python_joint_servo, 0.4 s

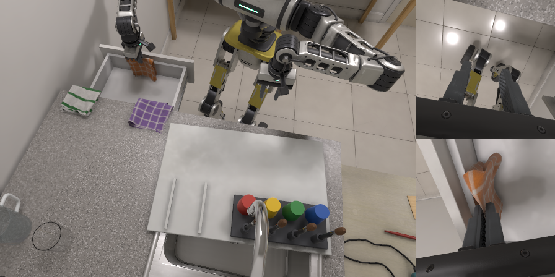R joints 51 73 -54 113 -97 103 -73, 345 -357 133, -17 -6 -98, 93 33 -18, 3. L joints 106 60 -87 129 107 -98 -90, 324 208 267, 0 0 -100, 33 -94 0, 39. Torso joints 369. Base. Camera 920 300 1011, -41 -22 -89, -52 85 3
right.servo_j([0.899, 1.269, -0.945, 1.976, -1.693, 1.797, -1.267])
right.gripper.move(0.003)
left.servo_j([1.854, 1.044, -1.521, 2.246, 1.870, -1.709, -1.574])
left.gripper.move(0.039)
torso.move(0.369)
base.move(0.000, 0.000, 0.000)

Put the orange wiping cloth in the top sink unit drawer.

right.servo_j([0.916, 1.130, -1.000, 1.842, -1.756, 1.880, -1.273])
right.gripper.move(0.006)
